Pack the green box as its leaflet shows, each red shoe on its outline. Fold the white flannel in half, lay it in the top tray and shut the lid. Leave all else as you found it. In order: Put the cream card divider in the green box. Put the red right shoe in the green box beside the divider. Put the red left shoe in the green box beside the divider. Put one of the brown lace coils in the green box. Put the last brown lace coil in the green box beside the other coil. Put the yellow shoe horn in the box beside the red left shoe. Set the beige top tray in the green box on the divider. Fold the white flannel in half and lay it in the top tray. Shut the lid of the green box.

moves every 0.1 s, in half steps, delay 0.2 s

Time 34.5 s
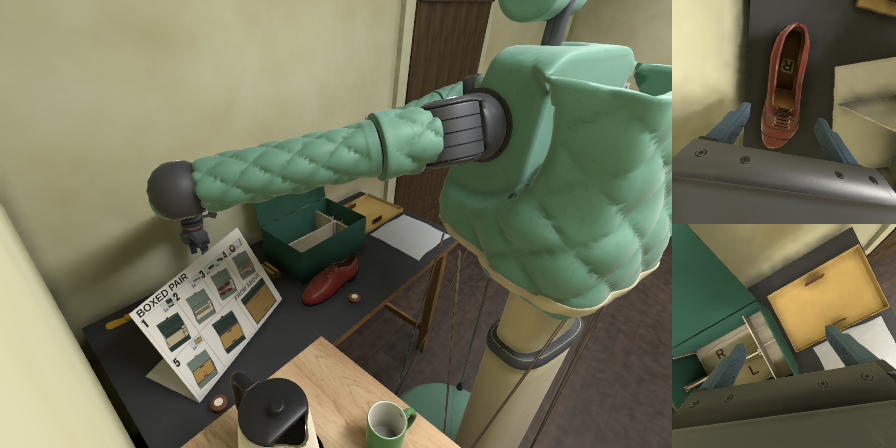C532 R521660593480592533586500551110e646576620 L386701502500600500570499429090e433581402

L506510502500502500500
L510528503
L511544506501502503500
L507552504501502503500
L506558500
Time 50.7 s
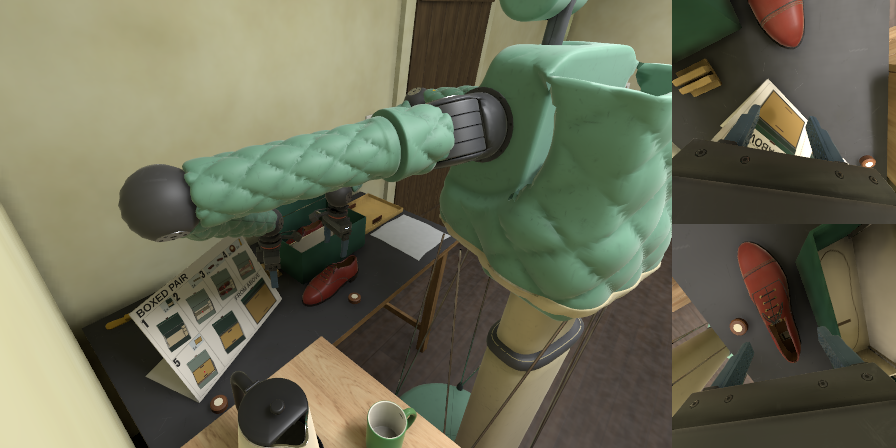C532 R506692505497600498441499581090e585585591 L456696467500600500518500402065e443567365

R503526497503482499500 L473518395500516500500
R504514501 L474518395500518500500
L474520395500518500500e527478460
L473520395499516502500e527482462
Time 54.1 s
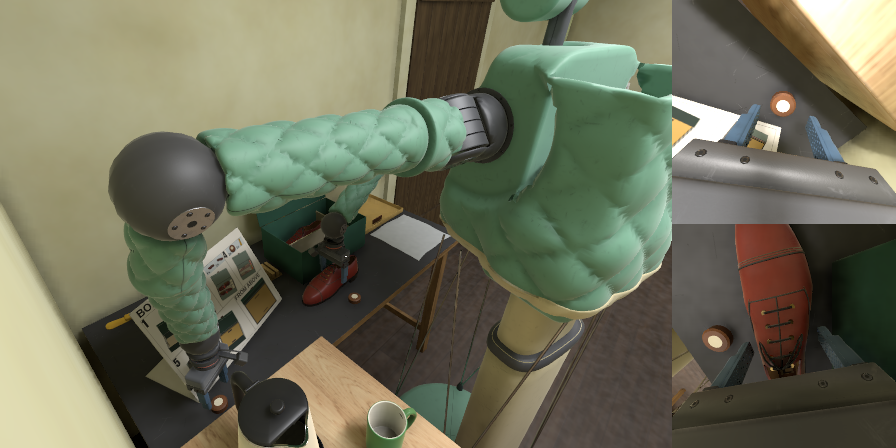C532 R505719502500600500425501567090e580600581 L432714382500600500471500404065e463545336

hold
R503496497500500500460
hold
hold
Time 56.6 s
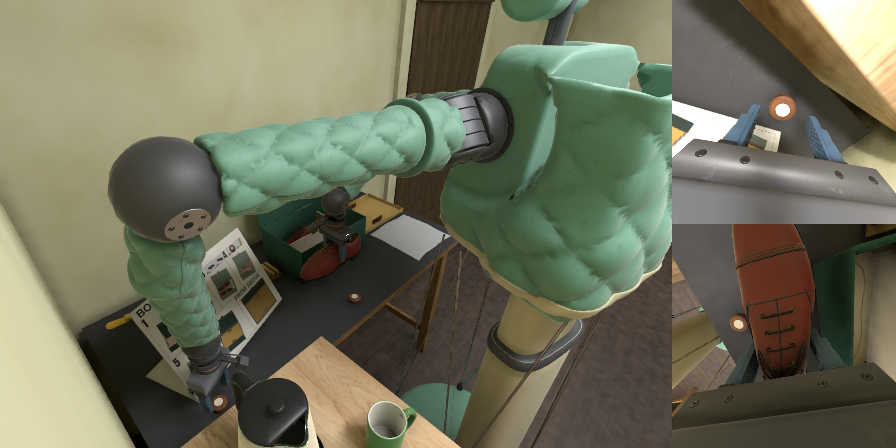C532 R505694501500600500432500573064e582589588 L432719382500600500471500404065e460548339

R517464486500538500500e500500500 L505512497
R515462486499536502500e498498499 L505500497500500500500
R514462488499538502500 L504496499
R514466490500538500500
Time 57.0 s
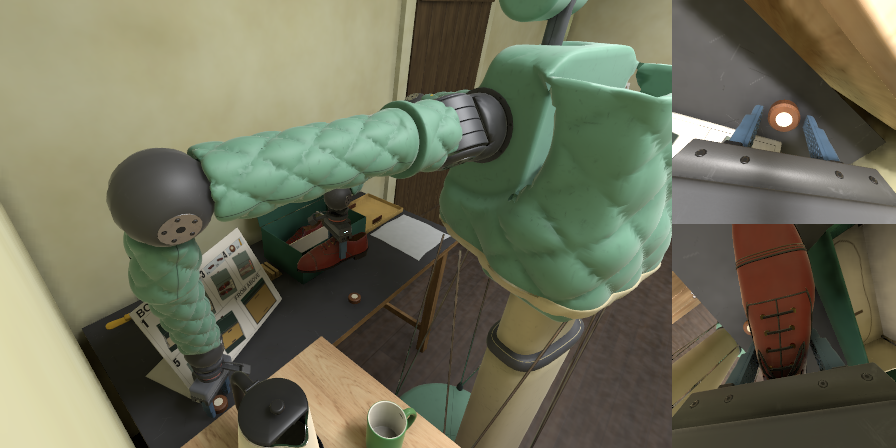C532 R508688499500600500454500589064e584588589 L432725383500600500471500404046e457552343

R511466491500536500500
R511468493500536500500e499502497 L504496501
R510470495500538500500e499502497 L504484501
R507472498500538500500e499504497 L504466499
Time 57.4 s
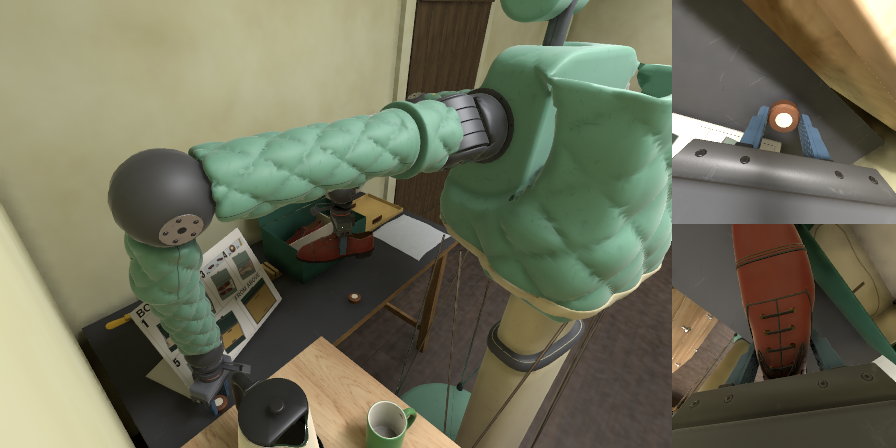C532 R510681496500600500481500598064e586589591 L432725383500600500471500404042e457552343

R503476503500538500500e501508498 L505444497
R501478509500538500500e502508501 L505426497e533466462
R498482514500536500500e506510502 L504416499
R495486517500536500500e504512499 L504416501
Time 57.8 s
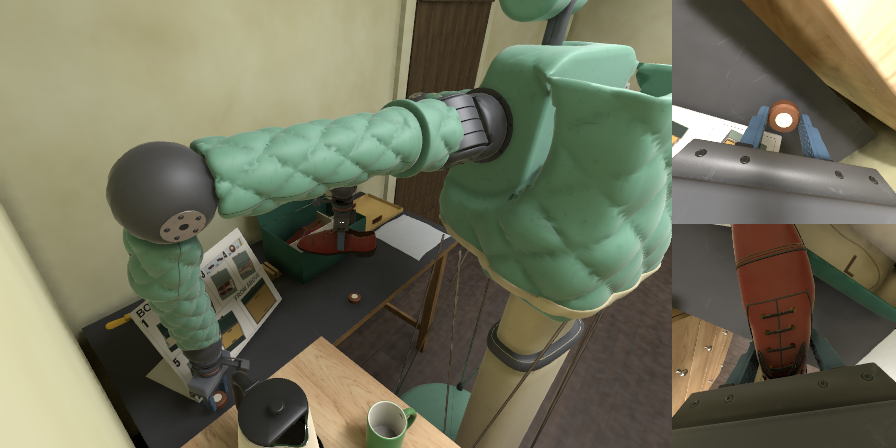C532 R511677496500600500510500600064e587589592 L432719383500600500471500404042e460548339

R489490522499536502500e503510499 L504432501
R486492525499538502500 L504456501
R485494527500538500500 L502478501
R485494529500536500500
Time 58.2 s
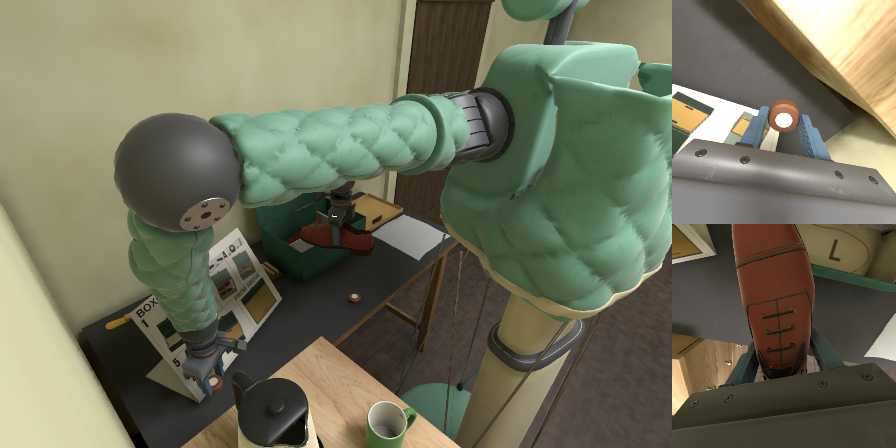C532 R509674500500600500536500593064e590590593 L432703383500600500471500404042e470538330

R484496531502538501500
R485494529502538501500
R487494527500536500500e501506498
R487494527499536502500
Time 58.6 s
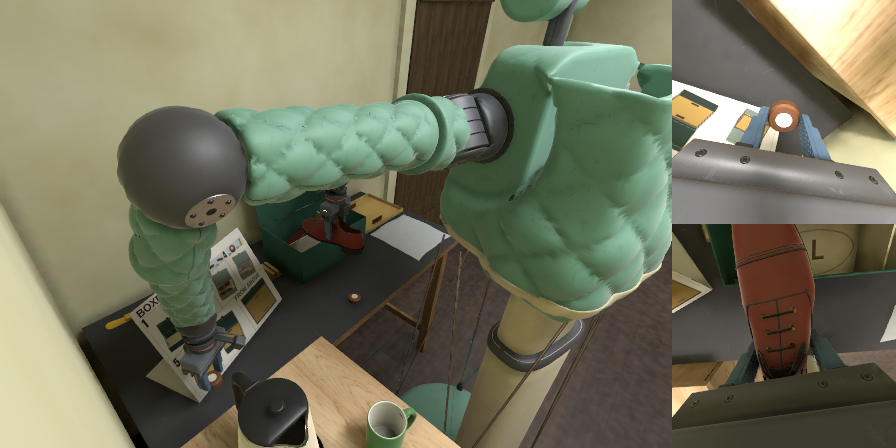C532 R505674506500600500561500579064e593593594 L432700383500600500471500404042e471537329

R485494529499538502500
R485494529500538500500
R484494531500538500500
R485496529502538501500
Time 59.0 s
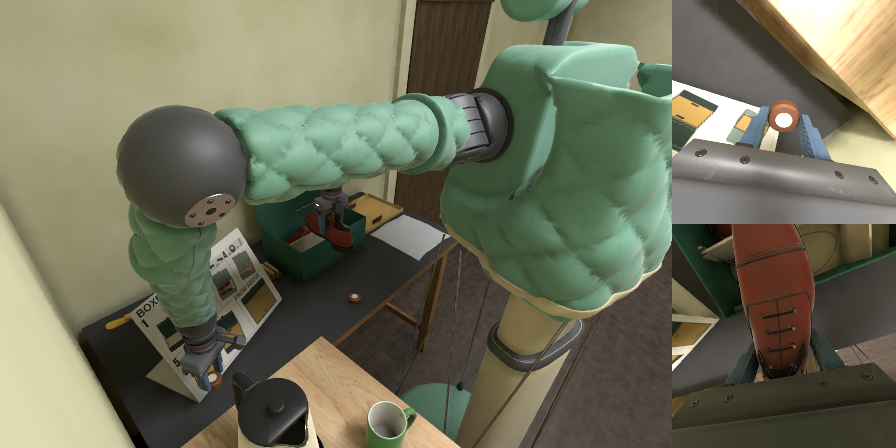C532 R501674512500600500581500559064e595595595 L432700383500600500471500404042e471536329

R484496531502538501500e495508494
R485494529499536502500e495506494
R487494529499536502500e497508495
R487494529500538500500e496512492
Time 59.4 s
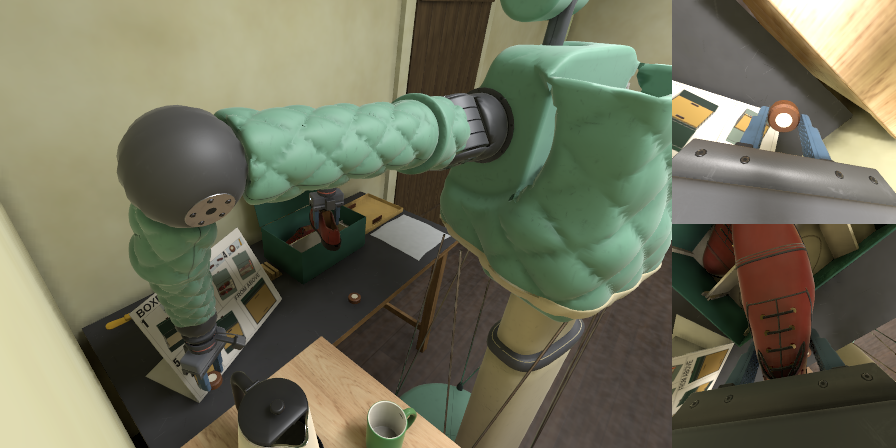C532 R497674519500600500594500534064e596597596 L432700383500600500471500404042e471537329

R485494527500538500500e492512491
R485494529502538501500
R487494527502538501500
R488494525500536500500
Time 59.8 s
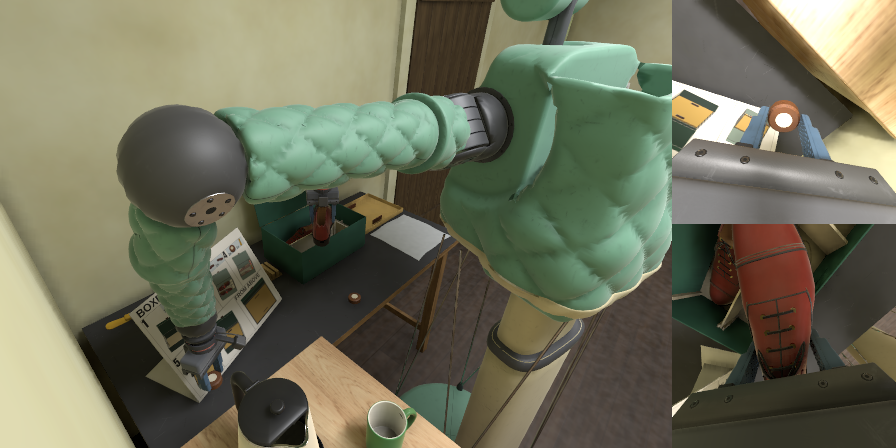C532 R494674525500600500599500510064e598599596 L432700383500600500471500404042e471536329

R488498524499538502500
R489500522501538503500e491512489
R492504518502534501500e489510488
R493506515500532500500e488516486
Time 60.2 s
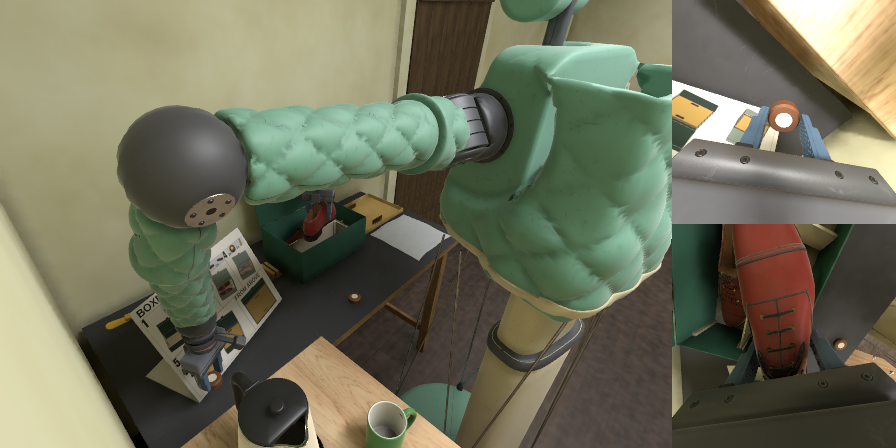C532 R490674531500600500598500478064e599602596 L432700383500600500471500404042e471537329

R496516511500534500500e490522484
R498520508500536500500e493526483
R501524503500536500500e493528483
R502526501501534503500e493528483
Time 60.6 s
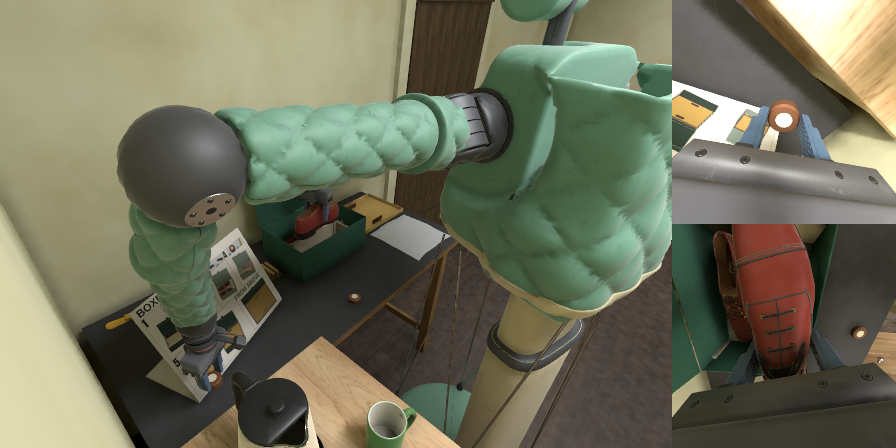C532 R488677535500600500590500457064e599604594 L432700383500600500471500404042e471537329

R503528499501524503500e491526482
R503532499500514500500e490526480
R504550499e488530477
R503566499e489534474
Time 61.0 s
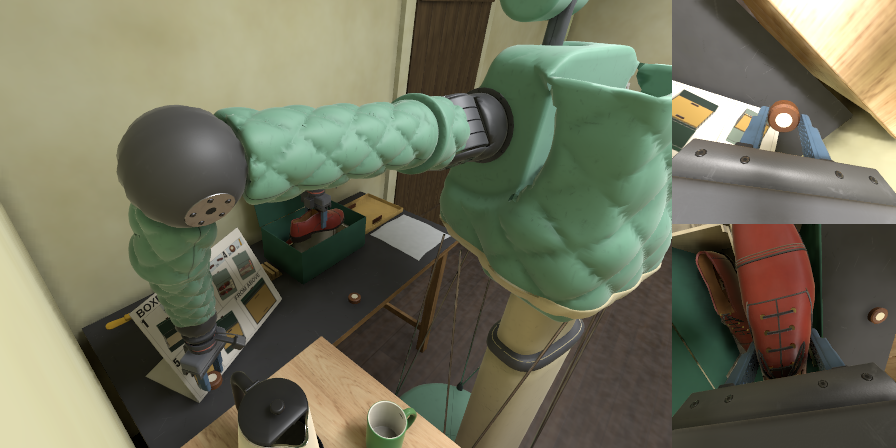C532 R488684535500600501575500434064e600610593 L432700383500600500471500404042e471536329

R503576499e490540472
R503576499e489540469
R504576499e489540469
R504574499e489538467
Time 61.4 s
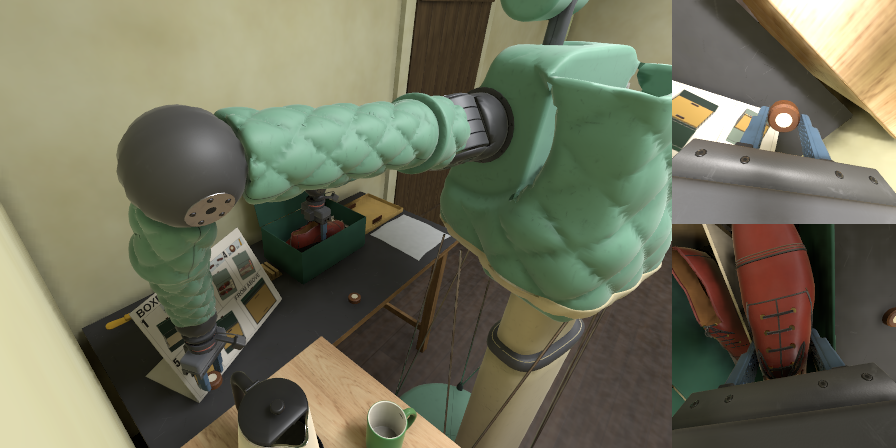C532 R488696535501600500574500432064e600617589 L432700383500600500471500404042e471537329

R504564499e489534469
R503554499e486528470
R503536499e486520477
R503520499e487512481
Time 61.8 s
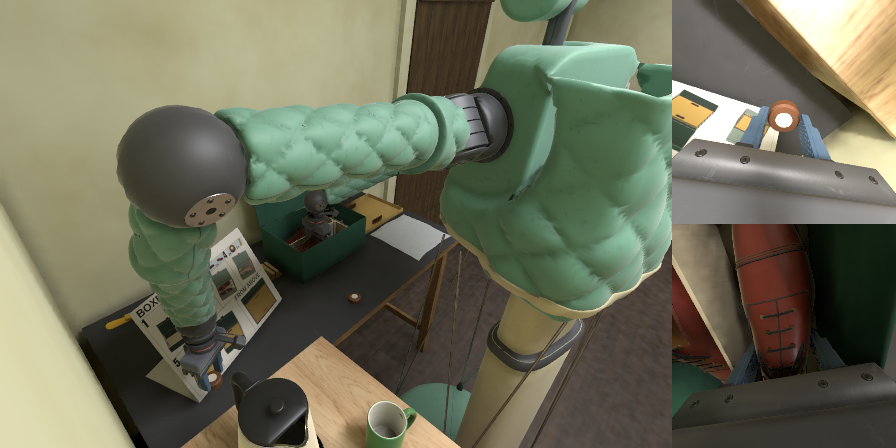C532 R488713535500600500574500432064e600625584 L432700383500600500471500404042e471536329

Re489506488
R504500501
hold
hold
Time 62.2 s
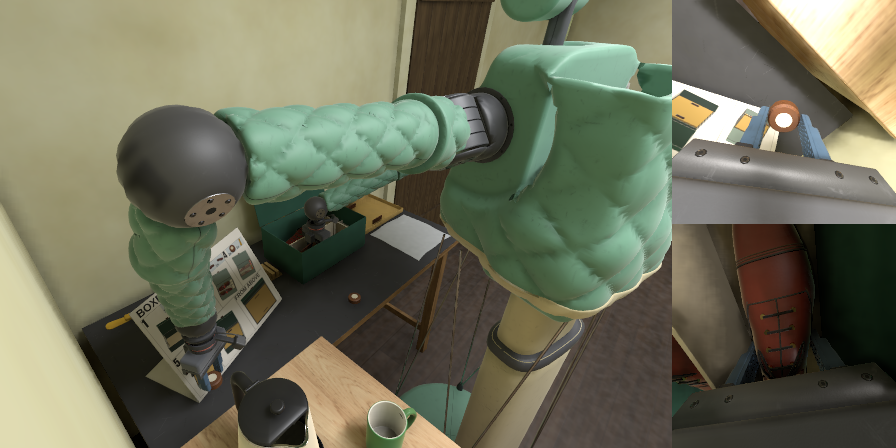C532 R488721535500600501574501432064e600627582 L432700383500600500471500404042e471536329

hold
hold
hold
L502496501
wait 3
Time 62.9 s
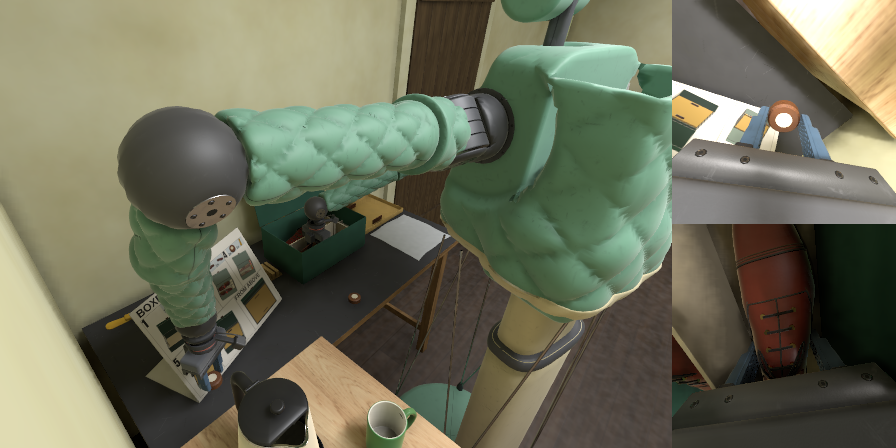C532 R488721535500600501574501432064e600627582 L432700383500600500471500404042e471537329

R503494499500500500500
hold
hold
hold
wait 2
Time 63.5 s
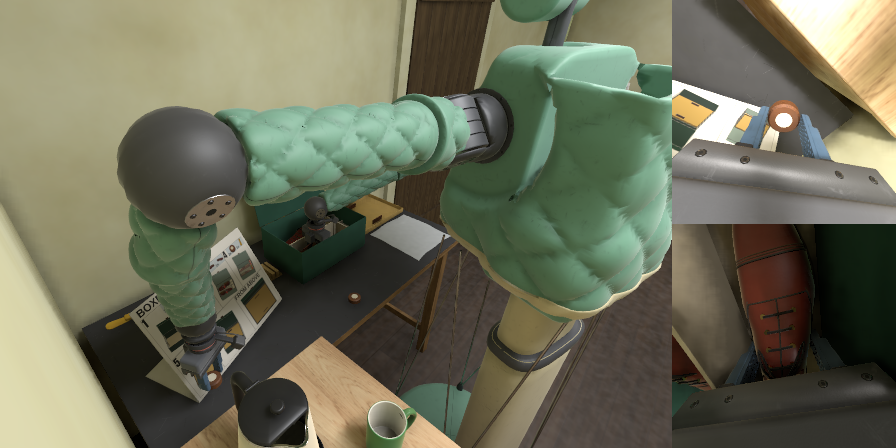C532 R488721535500600501574501432064e600628582 L432700383500600500471500404042e471537329

hold
hold
R503496499500500500510
R503496499500500500507
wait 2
R502494501
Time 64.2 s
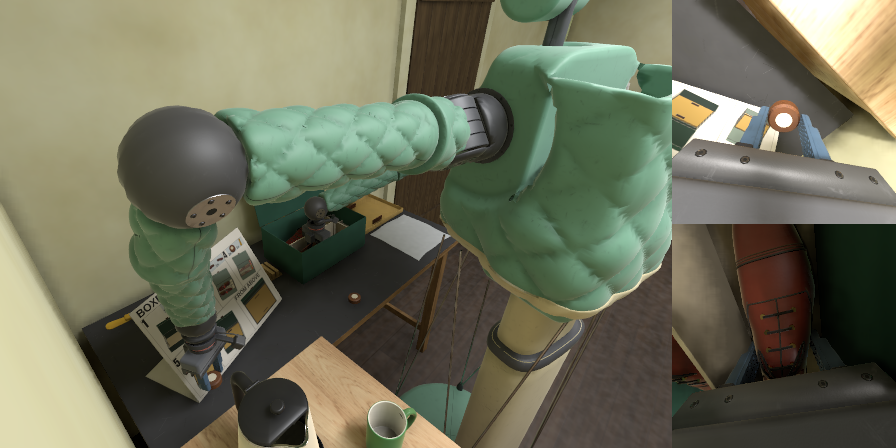C532 R488721535500600501574501432064e600628582 L432700383500600500471500404042e471537329

R504482501
R504466501
R504450501
R503440499e489476509
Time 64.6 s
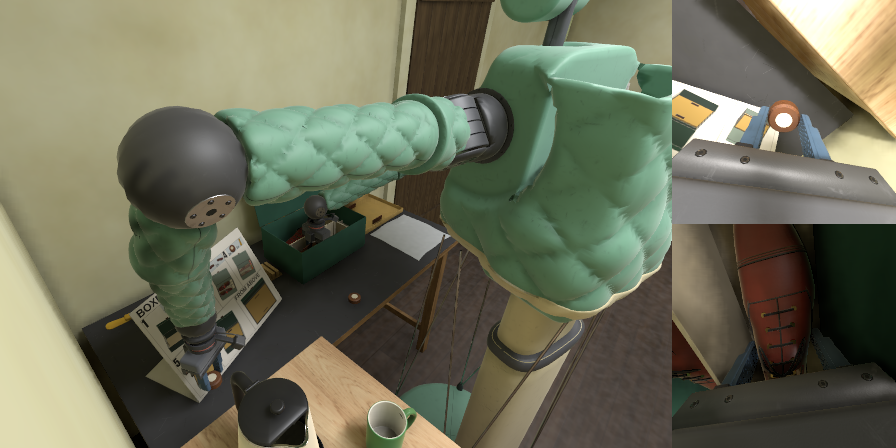C532 R488718535500600501574500432071e600627582 L432700383500600500471500404042e471537329

R503436499e486472510
R503436499e489472509 L505496504
R503438499500498500500e489474507 L511494518502498501500
R504444499500492500500e487474507 L519492540502494501500
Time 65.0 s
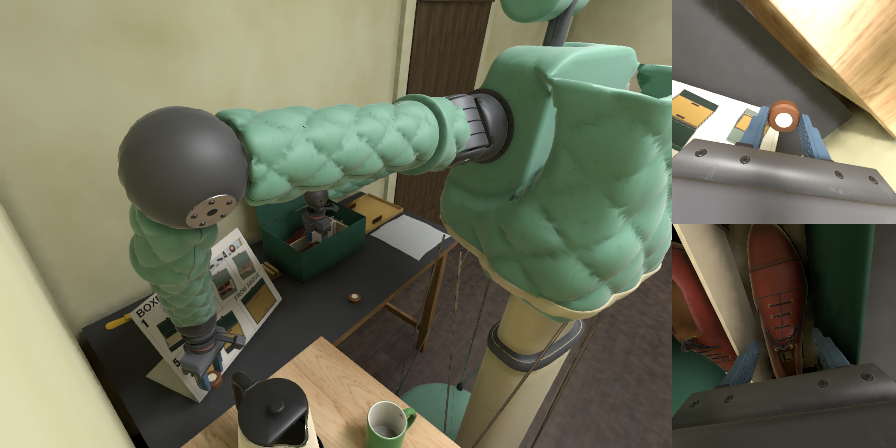C532 R488706535500600501574501432071e600622586 L432700383500600500471500404042e471537329

R502436501500482500500e484466510 L529490566504490501500
R503428499498472499500e484460512 L535486589506488502500
R509426490498466499500 L541484603506486502500
R514438481500466500500 L544484606506486502500
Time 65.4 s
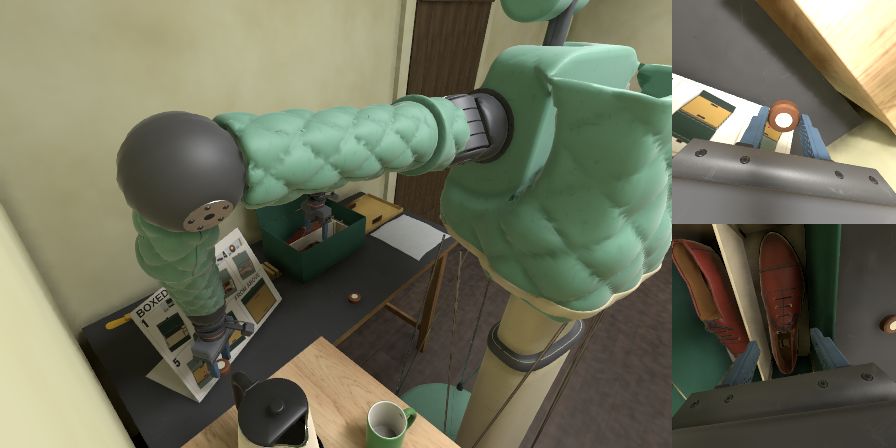C532 R488695535500600501578501437071e600615590 L435699391500600502475502403042e470538330

R518460476500472500500 L544486606506486502500e469540526
R521480473501476498500 L544486606508486501500e468542528
R524492470501474498500 L543484608508486501500e464544535
R524498466500470500494 L542484606506486500500e461542538
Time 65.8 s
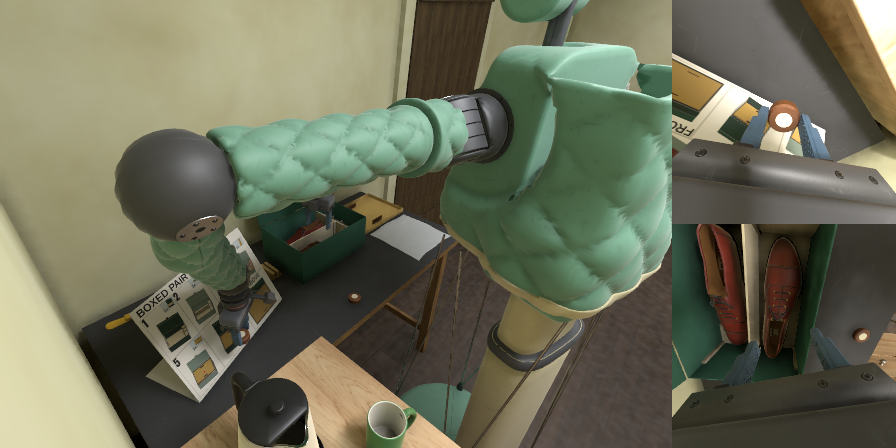C532 R491683531500600500591500459071e599608593 L444696416498600506487506401042e466543333

R531508455500466500500 L543484608506484502500
R537516449500466500500e490506491 L543486604508484502500
R545522439498464499500e489508488 L544484606508486502500
R548526435498462499500e488512486 L544484606506486500500
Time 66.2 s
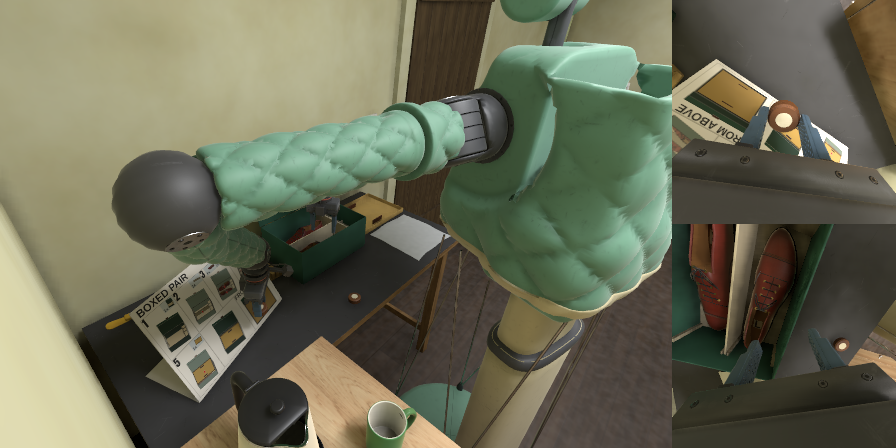C532 R496684523500600501598500481065e599607594 L453694439496599511498511401042e460552339

R548530434500462500500e486516483 L543484608506486500500
R548530434500462500500e483516482 L542484606508486502500
R546530433500464500500e485516483 L543484604508486502500
R547530431500464500500e481516479 L544484606506486502500
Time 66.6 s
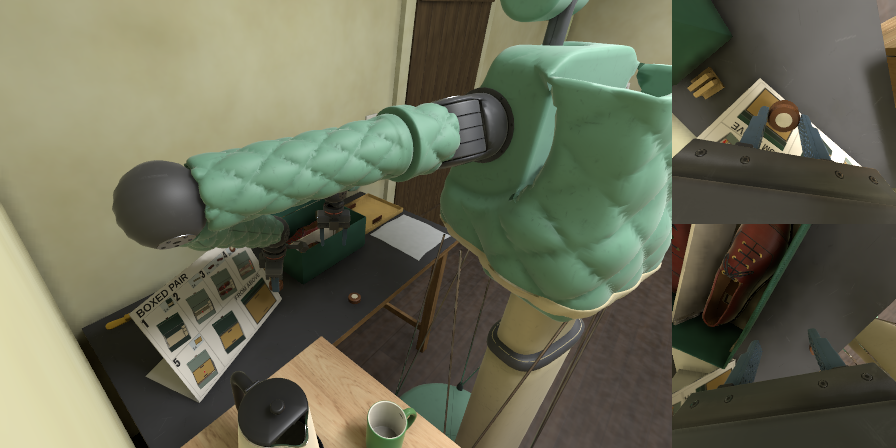C532 R505690510500600500600500508065e598609592 L461691462494599515508515402042e450560352

R546530433500462500500e480516477 L543484608506486502500
R544530441500464500500e480514477 L542486606506486502500
R540530446498464499500e479512479 L542484606508484501500
R534530452498464499500 L542482606508484501500
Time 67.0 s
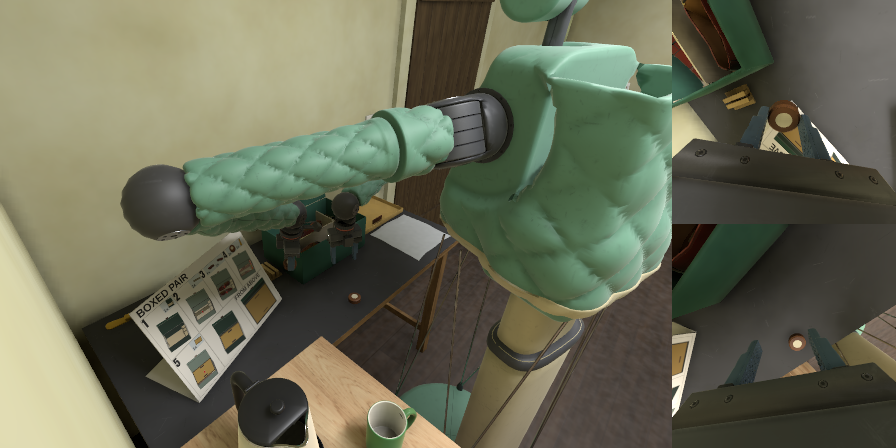C532 R514697496500600501593500536065e595611589 L470688485491598519518520404042e441569370

R527526462500470500500 L543484604506486502500
R524524470500476500500 L542484606506486502500
R524534472500478500500 L542484606508486502500
R522544471500478500500 L543484604508486502500e487530613
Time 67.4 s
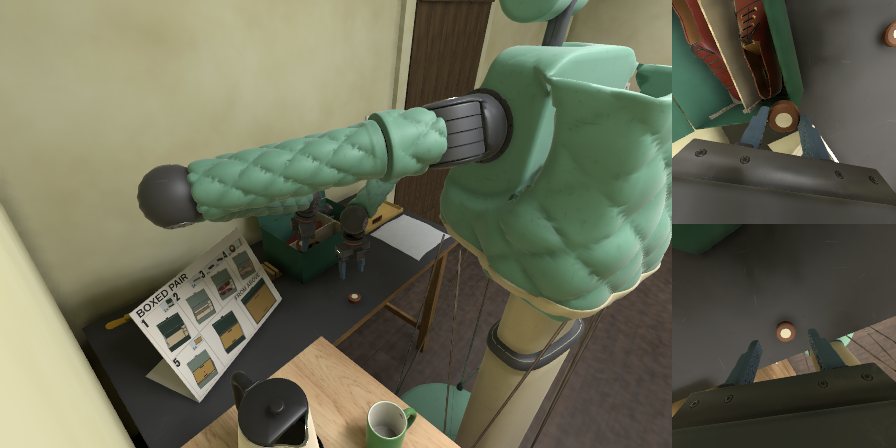C532 R521704487500600500582500557065e592614585 L478685508488597522529525407042e434578391

R515542478500480500500 L544484606508486502500e493530622
R507532490500484500500 L543482608506486502500e499534617
R504516499 L543484604506486502500e505534611
L541484603508486502500e509530610
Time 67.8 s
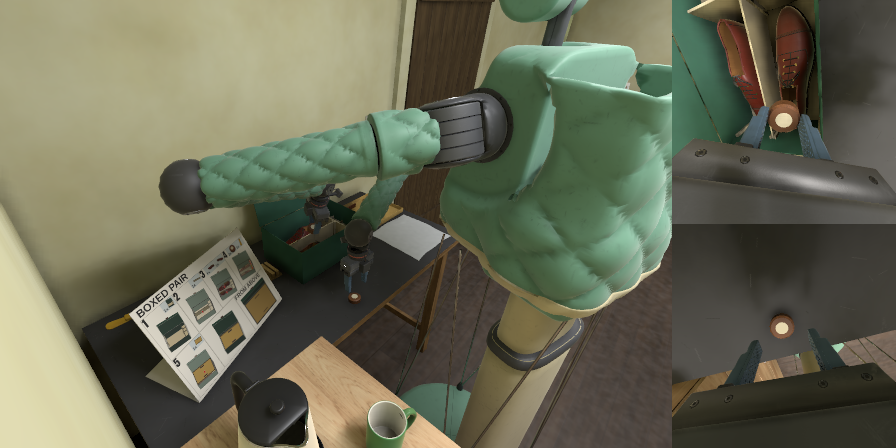C532 R524713482500600500573500569065e590617581 L487683531484595525538529412042e432585415

L541484603508486502500
L542482606506486500500
L541484603506484500500
L540488605508484502500
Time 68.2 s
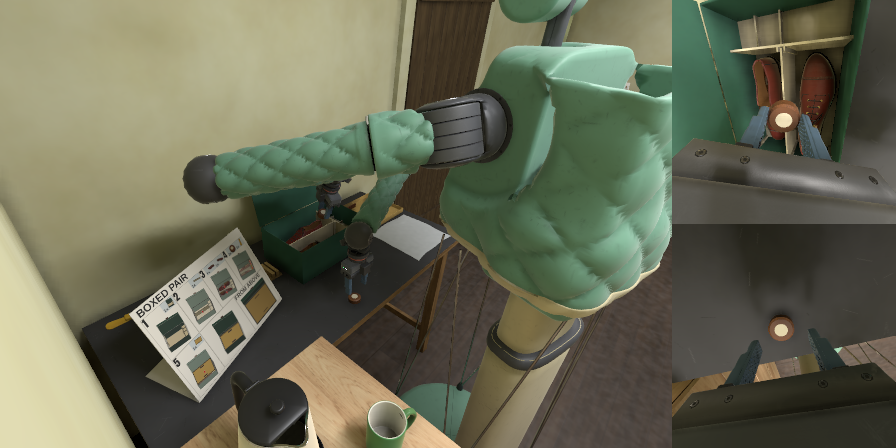C532 R524714482500600500571500570065e589618581 L495680553480594527547534418042e434592439

L534500605510484503500e536526606
L524512604510482503500
L503536591507482504500
L485560575505484504500
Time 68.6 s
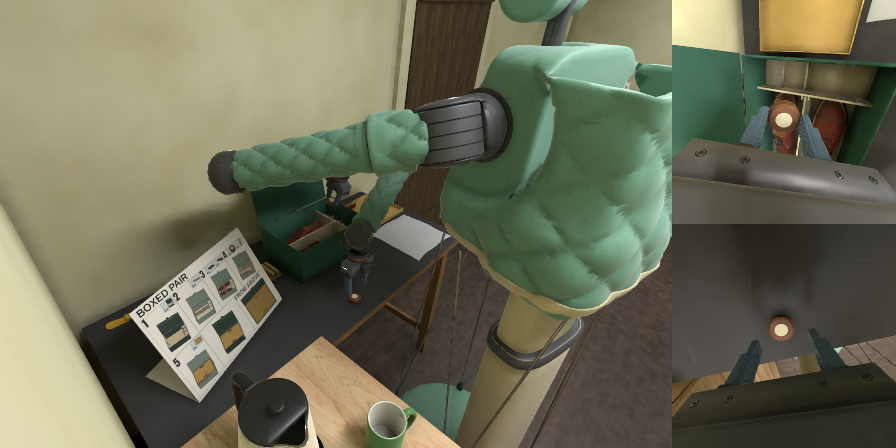C532 R524714482500600500571500570065e589618580 L502679577476592530556538427042e440598462

L469574557505486504500
L465578539505488504500e529542528
L472564521505492504500e521530519
L485552508
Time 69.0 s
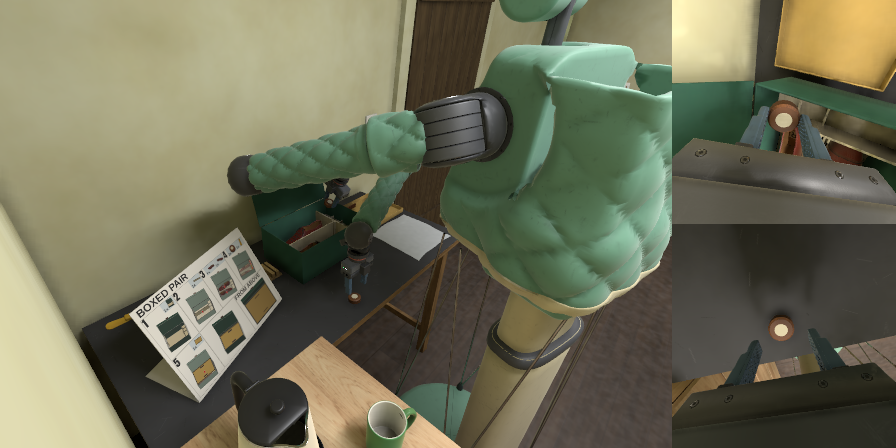C532 R524714482500600500571500570065e589618580 L499691591471591530563541434042e447606475

L497538501
L502530501500498500500
L503524499
L503518497
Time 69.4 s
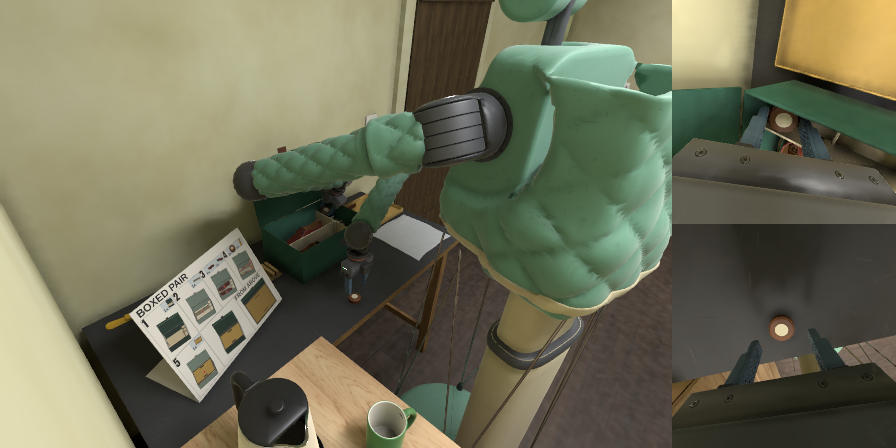C532 R524714482500600500571500570065e589618580 L495703595469590531565544438042e450611477

L501508498
hold
hold
hold
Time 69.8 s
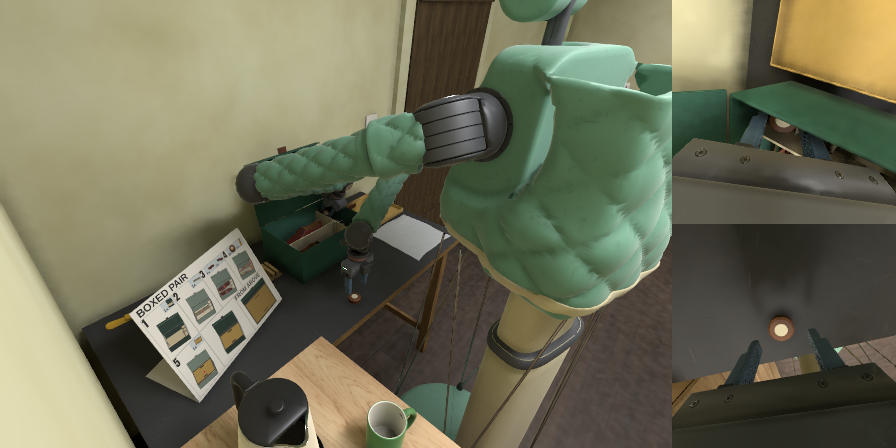C532 R524714482500600500571500570065e589618580 L495707594468590530565544438042e451613477

hold
L504496499500500500510
L504496499500500500507
hold
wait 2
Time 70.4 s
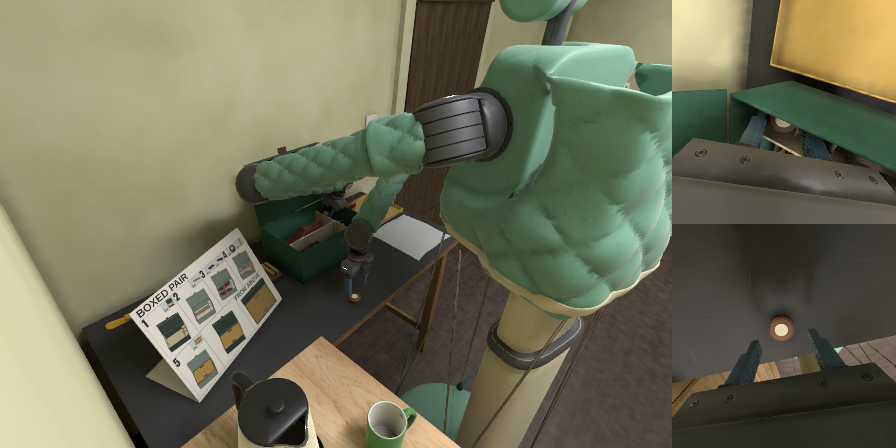C532 R524714482500600500571500570065e589618580 L495707594469590530565543438051e451613477

R501504498 L506488495
R501514498 L511474491
R501528496e499512491 L515456486
R501542498e500518487 L521446481
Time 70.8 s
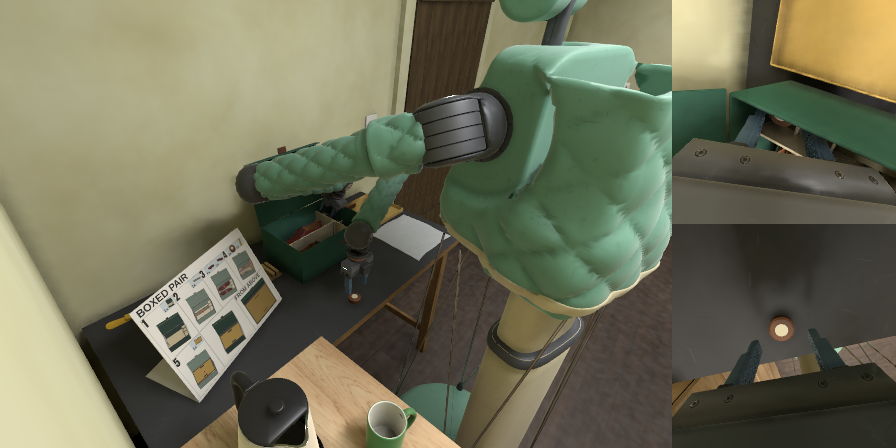C532 R524714482500600500571500570065e589618580 L495707594469590530565543438049e451613477

R501542498 L526434477498502499500
R501532498500500500467 L532422472496502499500e484468497
R502518501 L526414464497502497500e480462490
L514420456495502496500e476462476
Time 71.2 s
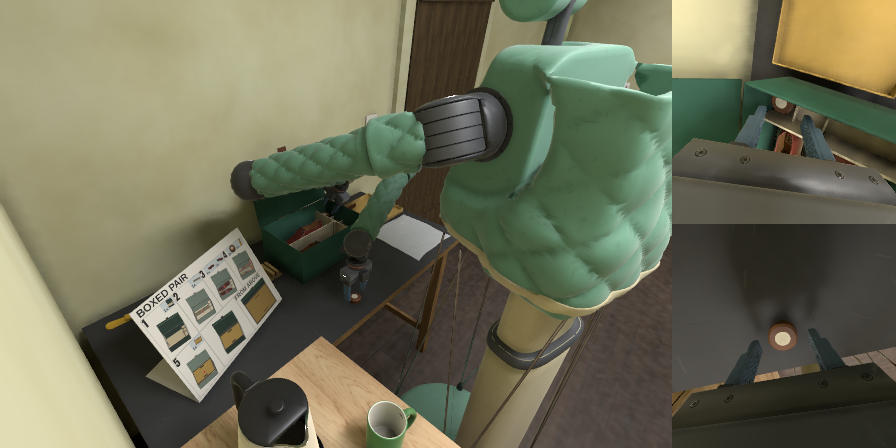C532 R524722481500600500571500570065e589622578 L499698591469590530565543438049e449609475

L484438445494502494500e471466453
L452460432494502494500e464468428
L427484426494502494500e465472413
L417500430493502496500e469476413
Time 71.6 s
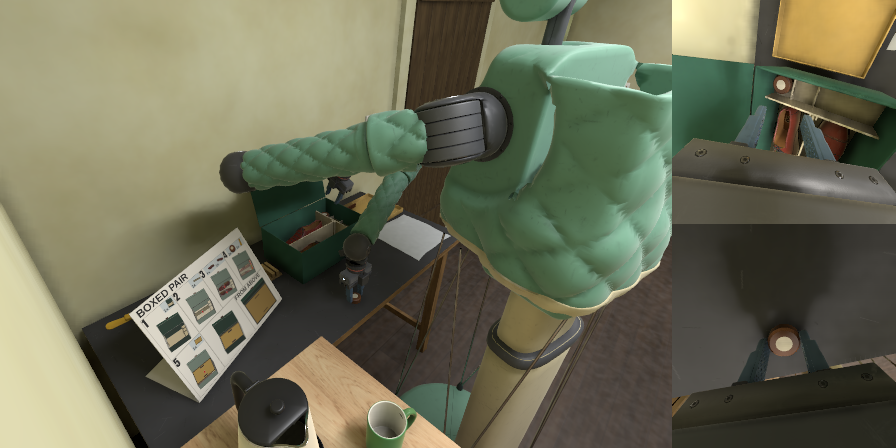C532 R524725482500600500571500570042e589623577 L501680581472592527565539435049e443600468

R503488499 L417508436495502496500e476480417
R504474499 L417510438495502496493e480480418
R504454501 L417510438495502496500e484480419
R504434501 L414510435495502496500e486476420
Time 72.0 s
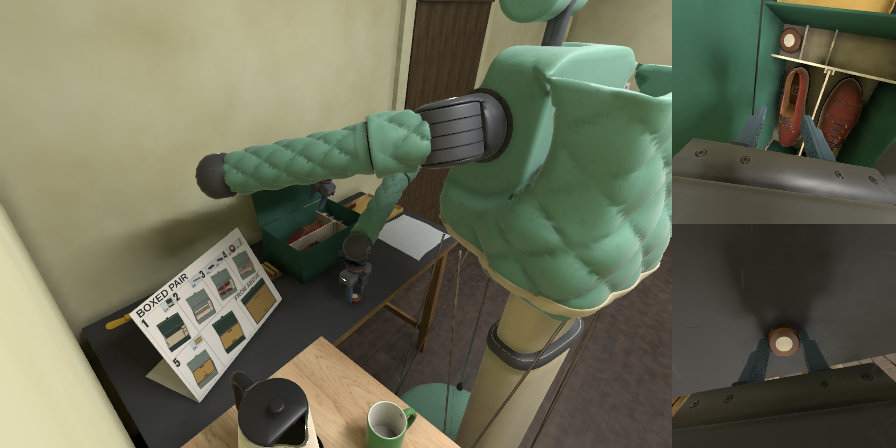C532 R523725481501600500571499570042e589623577 L484679566476594524566534433049e436594449

R503420499 L416510435495502496500
R503414497e490458518 L414510435495500496500
R501426498e491460516 L416510435495500496500
R503446499 L416510435495502496500
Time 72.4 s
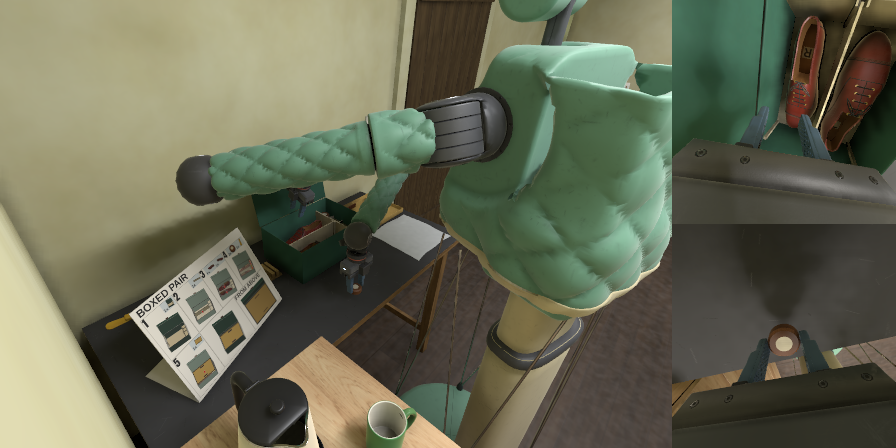C532 R524712482500600500571500570042e589617581 L465682553479596521565529430042e432589430

R502470501 L417510438495502496500
R504486499 L416510435495502496500
L417510436497502497500
L416510435497502497500e503484459
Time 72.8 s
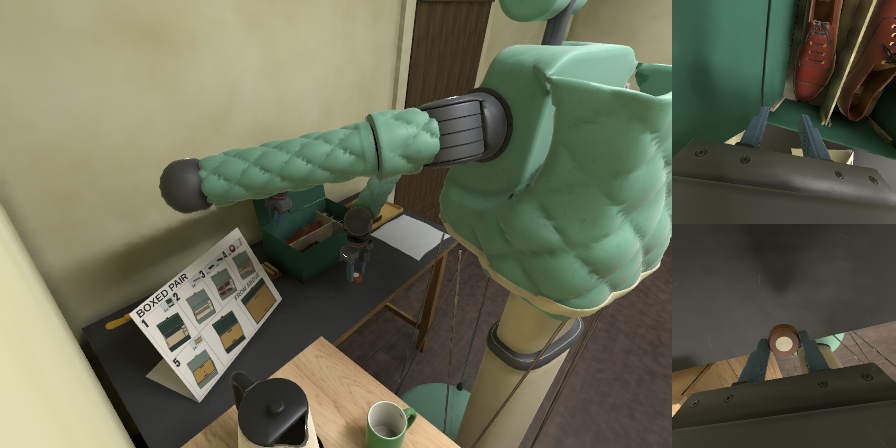C532 R523701481500600500571500570042e587610583 L448685541482597518566525429042e432584415

L416510435495502496500e502484467
R502498501 L416508435495502496500e503490470
L417510436495502496500e505496472
L412510432495500496500e504492474
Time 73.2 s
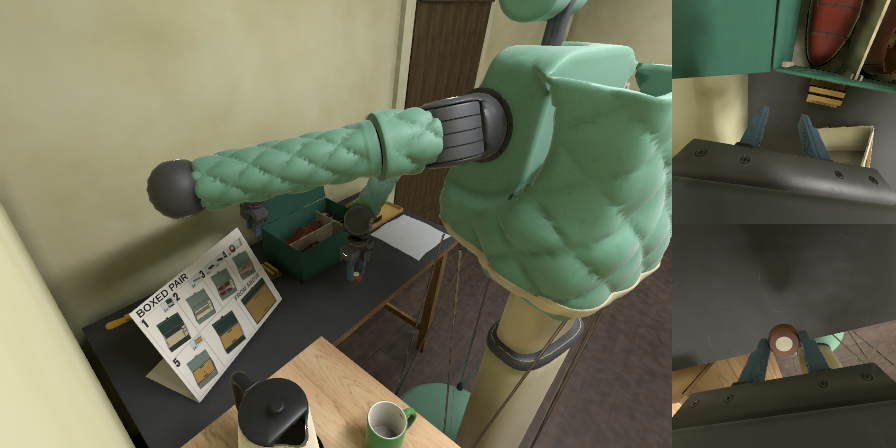C532 R524700481501600500571500570042e588610583 L427688526486598515565520427042e432580403

L416510435495500496500
L417508438495502496500
L416508435495502496500
L416508435495502496500
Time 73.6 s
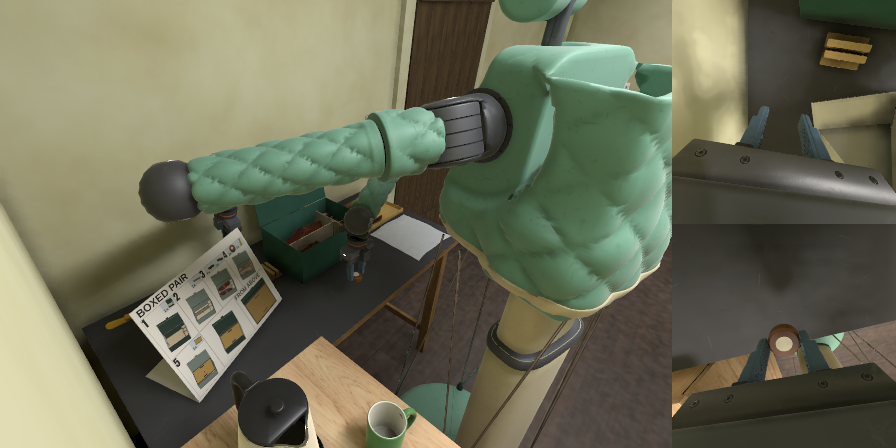C532 R523700481501600500571500570042e588610583 L408691512489599511565516426042e433577395

L414508435497502497500
L414508435497502497500
L416510434495502496500e497506516
L414510435495502496500
